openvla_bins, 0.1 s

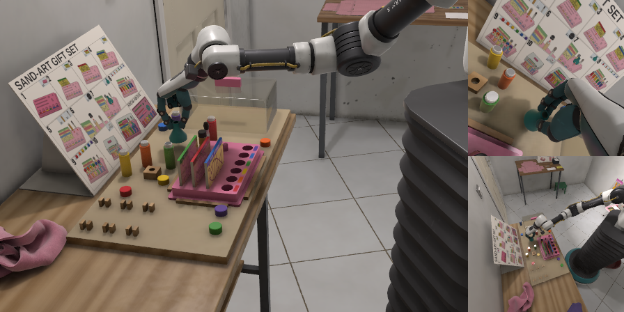R -140 -80 1435, 5 87 48, -96 -10 27, 11, tips 15 32 124, 24 58 126, 6 59 125, -10 40 61, -21 40 56. Base. Camera 1541, -5 -88 -48

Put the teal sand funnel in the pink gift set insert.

135 117 117 129 135 132 0 128 128 128 128 128 128 128 128 128 128 128 127 128 128 128 128 128 128
